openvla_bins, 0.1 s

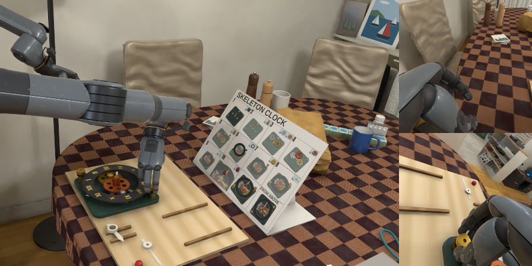R -132 150 1179, -9 90 44, -10 43 -90, 19, tips 17 29 123, 25 65 126, 6 64 125, -13 42 57. L -426 -119 1401, 36 92 14, -38 28 -88, 13, tips 16 -26 123, 25 -67 125, 6 -43 74, -13 -40 67. Base. Camera 736, 11 -89 -44

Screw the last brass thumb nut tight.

127 128 129 131 90 110 61 128 126 128 128 129 128 128 129 128 128 128 128 128 128 128 128 128 128 36 128 128 128 128 128 128 128 128 128 128 128 128 128 128 128
